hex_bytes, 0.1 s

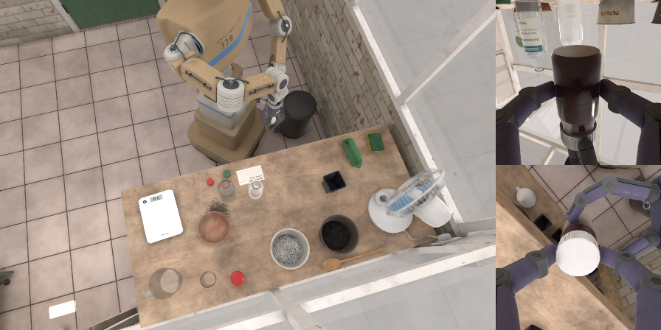R 126 1247 625, 0 100 1, 44 -1 90, 32, tips 0 -25 145, 0 24 145. L 128 1304 629, -17 0 -99, 99 0 -17, 34, tips 0 25 145, 0 -26 146. Camera 2291, 1 95 30, 100 -1 0

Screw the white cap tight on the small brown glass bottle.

8037FC7FF809802A29DCE800800800800800800800800800800800800D8F800800800800800800
